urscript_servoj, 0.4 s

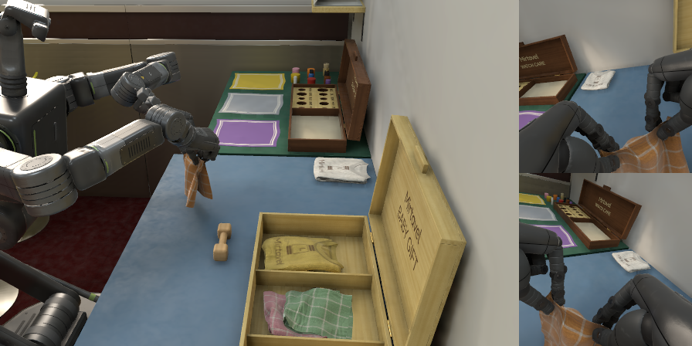R joints 110 38 -91 98 -77 46 -155, 531 -14 967, -15 35 -92, 76 64 12, 0, tips 15 36 125, 23 50 126, 6 49 125, -10 43 55, -22 42 51. L joints 108 30 -83 126 54 -103 125, 484 53 967, 28 -27 -92, -86 -49 -12, 0, tips 17 -35 125, 24 -48 125, 7 -50 125, -10 -43 55, -22 -42 51. Torso joints 183. Base. Camera 796 -1199 1561, -8 88 -47, 100 8 -1
servoj([1.9250, 0.6704, -1.5939, 1.7120, -1.3465, 0.8021, -2.7132]) # right
rq_move(255) # right
set_thumb([0.015, 0.036, 0.125]) # right
set_index([0.023, 0.050, 0.126]) # right
set_middle([0.006, 0.049, 0.125]) # right
set_ring([-0.010, 0.043, 0.055]) # right
set_little([-0.022, 0.042, 0.051]) # right
servoj([1.8770, 0.5165, -1.4431, 2.1947, 0.9399, -1.8034, 2.1823]) # left
rq_move(255) # left
set_thumb([0.017, -0.035, 0.125]) # left
set_index([0.024, -0.048, 0.125]) # left
set_middle([0.007, -0.050, 0.125]) # left
set_ring([-0.010, -0.043, 0.055]) # left
set_little([-0.022, -0.042, 0.051]) # left
set_torso([0.183])
set_base([0.000, 0.000, 0.0000])

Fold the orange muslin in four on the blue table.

servoj([2.0039, 0.7597, -1.6216, 1.7378, -1.3729, 0.7981, -2.6188]) # right
set_thumb([0.016, 0.055, 0.118]) # right
set_index([0.021, 0.040, 0.122]) # right
set_middle([0.005, 0.042, 0.122]) # right
set_ring([-0.011, 0.043, 0.056]) # right
servoj([1.9143, 0.4658, -1.4154, 2.0702, 0.9457, -1.6952, 2.0046]) # left
set_thumb([0.018, -0.063, 0.114]) # left
set_index([0.020, -0.036, 0.120]) # left
set_middle([0.005, -0.038, 0.119]) # left
set_torso([0.182])
